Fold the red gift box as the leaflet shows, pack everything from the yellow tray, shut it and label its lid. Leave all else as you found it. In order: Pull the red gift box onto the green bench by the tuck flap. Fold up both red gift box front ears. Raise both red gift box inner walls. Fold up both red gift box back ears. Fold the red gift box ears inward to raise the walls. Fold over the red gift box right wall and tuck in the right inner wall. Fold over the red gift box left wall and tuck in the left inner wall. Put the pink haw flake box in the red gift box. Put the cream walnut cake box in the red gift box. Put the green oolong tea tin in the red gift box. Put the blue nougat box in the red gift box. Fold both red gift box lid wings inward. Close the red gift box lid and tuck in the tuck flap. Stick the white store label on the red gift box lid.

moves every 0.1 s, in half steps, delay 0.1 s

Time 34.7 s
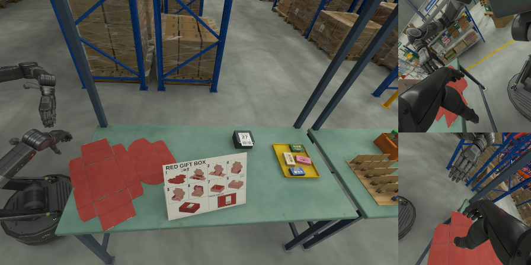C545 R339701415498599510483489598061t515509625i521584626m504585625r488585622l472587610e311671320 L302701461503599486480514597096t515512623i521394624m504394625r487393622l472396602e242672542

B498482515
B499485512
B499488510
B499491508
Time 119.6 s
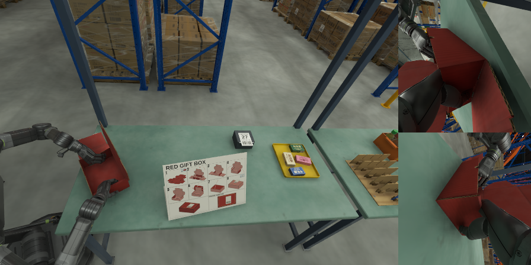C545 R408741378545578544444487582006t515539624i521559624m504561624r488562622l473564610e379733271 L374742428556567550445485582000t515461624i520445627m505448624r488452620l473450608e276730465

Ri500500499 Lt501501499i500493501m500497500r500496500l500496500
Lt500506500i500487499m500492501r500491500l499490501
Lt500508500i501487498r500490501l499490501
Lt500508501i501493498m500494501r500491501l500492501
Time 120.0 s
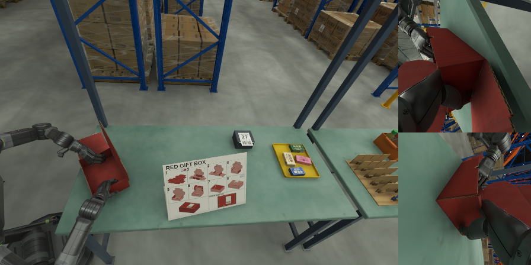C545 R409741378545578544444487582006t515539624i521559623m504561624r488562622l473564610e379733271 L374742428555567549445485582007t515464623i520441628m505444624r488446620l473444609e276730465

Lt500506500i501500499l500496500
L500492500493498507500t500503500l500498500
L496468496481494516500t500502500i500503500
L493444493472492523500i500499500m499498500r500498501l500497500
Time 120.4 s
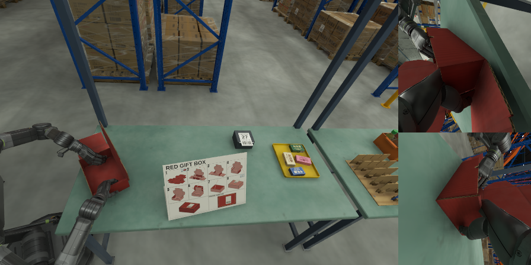C545 R409741378545578544444487582006t515539624i521559623m504561624r488562622l473564610e379733271 L374742428554569548445485582021t515473624i521436625m505438625r488437621l473436609e277730465

L489436489468492525500t500498500
R498528502507496491500 L487436489468492525500
L489438489468490525500m500499500
L495438488469490527500
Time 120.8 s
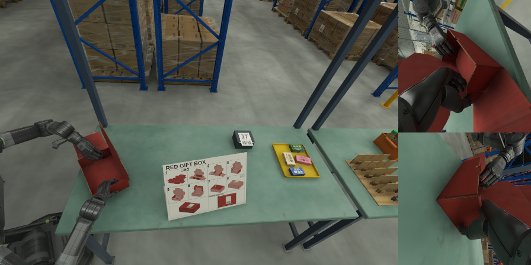C545 R409741378544578545443486581006t515539624i521560623m504561624r488562622l473564610e379733271 L371730426539585535442493581021t515472624i521436625m504436625r488436622l473433609e284723466

L503440488469492527500
L507454489476494520500
L506478495
L502494500
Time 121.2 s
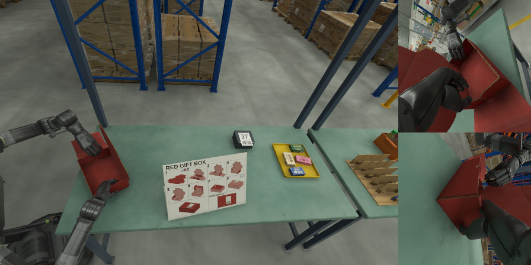C545 R409741378544578545442486580006t515539624i521560623m504561624r488562622l473564610e379733271 L371719423522596517438500579021t515471624i521435625m504436625r488436622l473433609e292716464

hold
L500500500500500500500
R498530502
R498536502507500489500
R498542502t501513495r500498499
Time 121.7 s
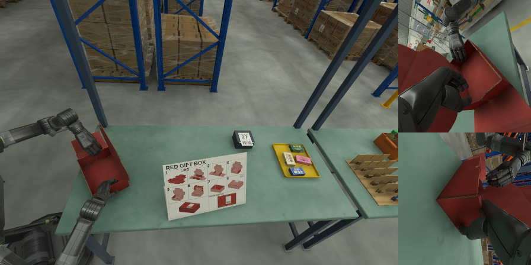C545 R408741378544578545442486580006t515539624i521560623m504561624r488562622l473564610e379733271 L371718422520597516438500578021t515471624i521435625m504436625r488436622l473433609e293715464

R498546500507498489500t500504499m500499500r500499500l500499500
R498548502t500499500i500501500m500501500r500501500l500501500
R498548502t501499500i500502500m500502500l500502500
Rt501499500r500502500l500502500
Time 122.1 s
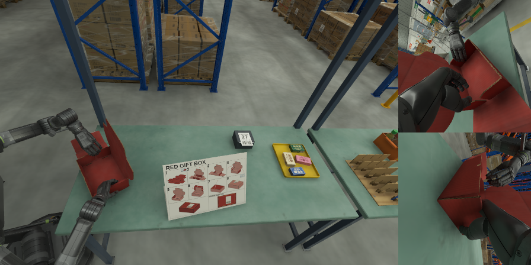C545 R408741378544577546443485581008t514538624i521560623m504561624r488562622l473564610e379733270 L371718422521597516438500578021t515471624i521435625m504436625r488436622l473433609e293715464

Ri500500501m500501500r500501500
Ri500498500m500498500
Rt502502499i500496500
Rt502503499i500496499
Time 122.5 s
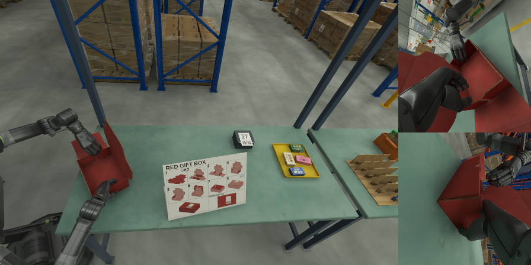C545 R408742378544577546443485581011t514535625i521561624m504562624r488564622l473566610e378733271 L370718423521597516438500578021t515471624i521435625m504436625r488436622l473433609e293715464

Ri500496499
R500540500503496488500t501500500i500502502m500497501r500494500l500494500 L488494519496498498500t500501500i500499500m500499500r500498500l500499500
R498528502495492486500i500507502 L461482556489496493500
R498518502491492487500m500496501r500494499l500494500 L438478586485496489500t500503500i500497500m500497500r500497500l500497500
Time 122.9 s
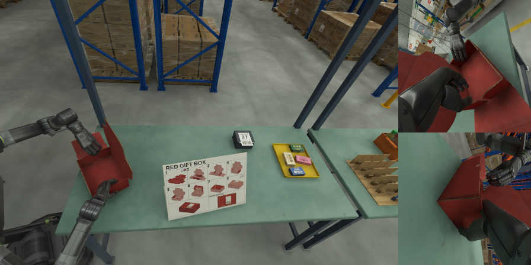C545 R408742378544577545443486581009t514535624i521558624m504560625r487562622l473564610e379733271 L370718424521597515438501578021t515471624i521435625m504435625r488435622l473433609e291715465

R498508502493494489500m500495500r500499499l500499499 L427482598483496490500i500498500
R500504502497498490500m500499500r500498499l500499499 L425492594481496490500t500503500i500497500m500496500r500497500l500496500e384512527
Rt502517494i499492498m500496497r500498499l500499499 L423502594481496490500e379514520
R500504498501500494500t504532486i499484495m501492496r501496499 L423512592483496490500
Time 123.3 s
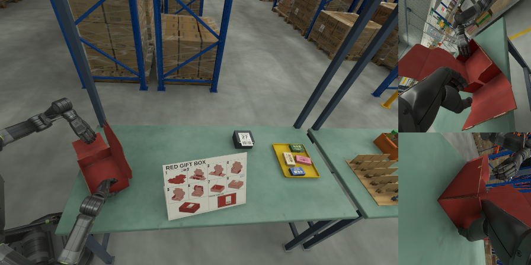C545 R408742379545579541439494579011t515534625i521564625m504557626r487558622l473560609e381732274 L356715442528596505436515575027t515474624i521432625m504432625r488432622l472430609e270719472

Rt505540477i499479492m501489494r501495498 L421524594483496490500
Ri500486494m501487494r501493497l500499500 L437540575483496488500
Rt505538478i499485493m500486493l500498500 L462564542481494488500
Rt505537479 L483564516483496490500
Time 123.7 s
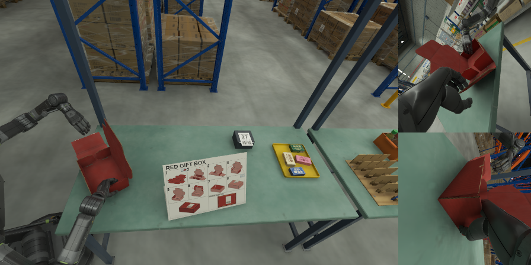C545 R408742379546579541439495579004t515539623i521557623m504558626r488558622l473560609e381732273 L341719460537593494436530570029t515475624i521431625m504430625r488431622l472428609e247722472

Rm501486493 L494536503
Rl501497499
hold
hold
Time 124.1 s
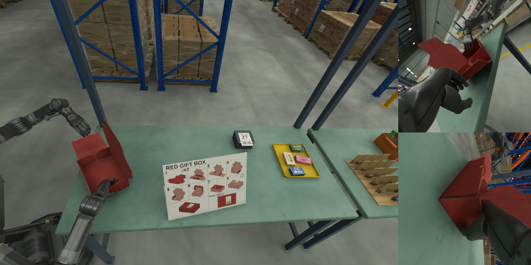C545 R408742378546579541439495579004t515538624i519557623m504557625r488558621l472559609e381732273 L339727462541590487436539567029t515475624i521431625m504430625r488431622l472428609e240727469

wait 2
L500500498
L502502498
L502502498
hold
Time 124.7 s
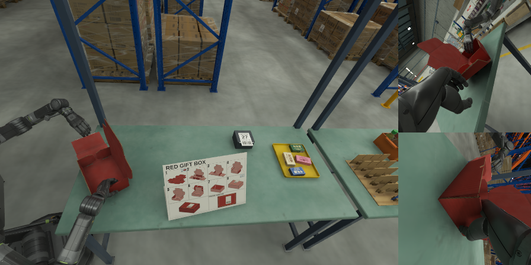C545 R408742378546579541439495579004t515538624i519557623m504557625r488558621l473558609e381732273 L339728461541590487436538567029t515475624i521431625m504430625r488431622l472428609e240727469

hold
L510502477
L520502460t500504500i500496500m500497500r500496500l500497500
L522492460511498505500l500496500
